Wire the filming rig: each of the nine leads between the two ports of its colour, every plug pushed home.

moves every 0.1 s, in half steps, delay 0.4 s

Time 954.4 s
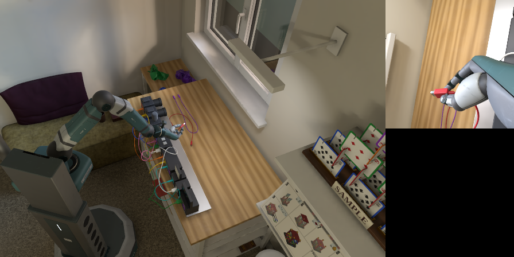C549 R496841554552513584555570455000t513537624i516557625m507545563e409742501

Rt501518493i503483493
Rt497518493
hold
hold
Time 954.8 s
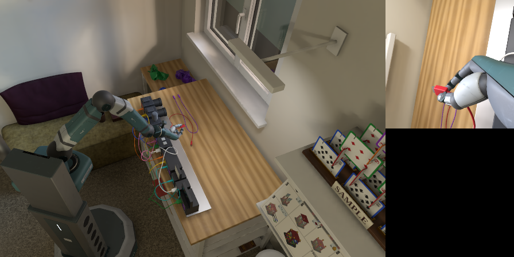C549 R496841554552513584555570455000t518537625i516557625m507545563e409742501

hold
hold
hold
R483498507501498502500
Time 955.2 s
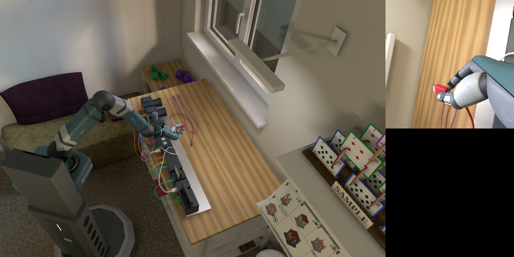C549 R496841554552513584555570455000t520537624i516557625m507545563e409742501

R462496520505496503500
R433492535508494506500
R406488548511492509500
R390488554512490511500
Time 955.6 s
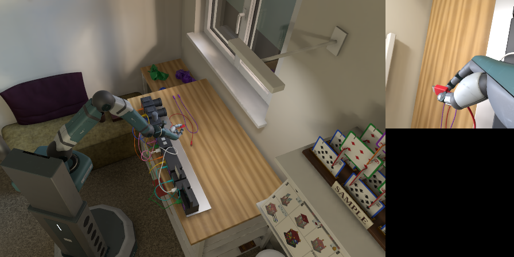C549 R496841554552513584555570455000t519537624i516557625m507545563e409742501

R383492552512488511500
R380500539512490514500
R374506523515492517500
R372514509516496518500
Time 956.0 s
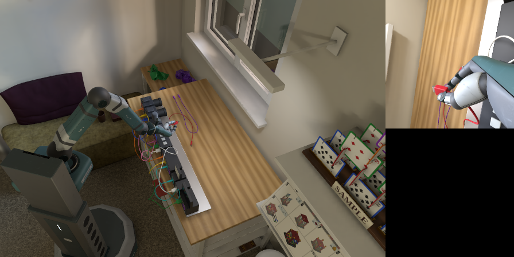C549 R483840560548511587554575461000t519537624i516557625m507545563e403738503

R374522499516496521500
R389536491513498521500
R407548486512500519500
R431564479513504518500
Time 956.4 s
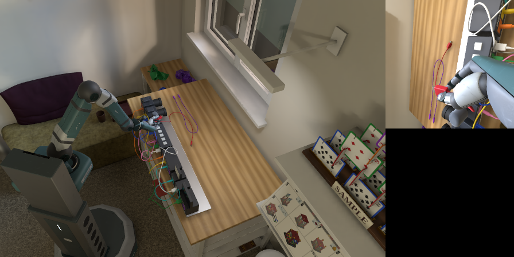C549 R457839568542506591548583472000t519537624i516557625m507545563e393732507

R451572474512508516500
R470574475509508513500
R487568479506508510500
R501562483505508509500
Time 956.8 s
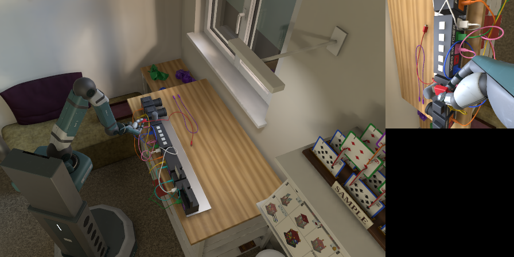C549 R434846565541503591535592481000t518537624i516557625m507545563e389733512

R512556487504510507500
R519552488504508505500
R520548490503508503500
R515536492503506503500
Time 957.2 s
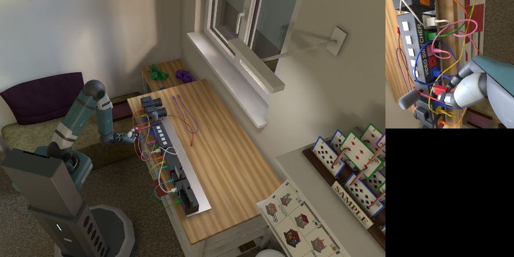C549 R427861560546501589525596486000t518537624i516557625m507545563e396746522

R509522495
R505510496501502502500
hold
hold
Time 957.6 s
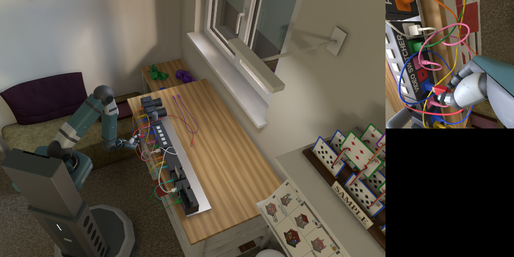C549 R430872558551500586521597488000t518537624i516557625m507545563e403758527

hold
hold
R508502503498502501500
R516506510500502503500
